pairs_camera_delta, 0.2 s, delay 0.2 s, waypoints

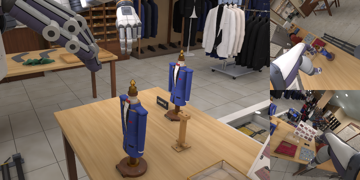R -105 -12 254, 31 81 49, 88 -44 16, 96, tips 15 -12 123, 21 106 124, 4 106 125, -13 107 122, -28 104 102. L -37 -145 820, 0 92 40, -20 -39 90, 60, tips 15 -9 124, 24 -84 126, 6 -85 126, -10 -40 66, -21 -39 60. Camera 1458, 0 -92 -40

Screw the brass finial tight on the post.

done
